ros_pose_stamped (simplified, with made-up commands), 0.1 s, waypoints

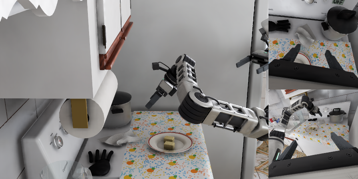R 314 -63 245, 19 94 -28, 98 -20 -1, 110. L 471 371 159, 51 37 -77, 57 -82 -1, 81. Camera -555 1325 694, 72 -61 -33, -65 -76 -2
right_pose: {position: {x: 0.3139, y: -0.0627, z: 0.2446}, orientation: {x: -0.623, y: -0.504, z: -0.463, w: 0.379}}
right_gripper: {position: 0.1100}
left_pose: {position: {x: 0.4711, y: 0.3708, z: 0.1588}, orientation: {x: -0.899, y: -0.280, z: -0.320, w: 0.107}}
left_gripper: {position: 0.0809}

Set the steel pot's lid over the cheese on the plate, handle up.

right_pose: {position: {x: 0.3138, y: -0.0626, z: 0.2447}, orientation: {x: -0.623, y: -0.504, z: -0.462, w: 0.379}}
left_pose: {position: {x: 0.5229, y: 0.3628, z: 0.1714}, orientation: {x: -0.895, y: -0.283, z: -0.326, w: 0.109}}
left_gripper: {position: 0.0919}
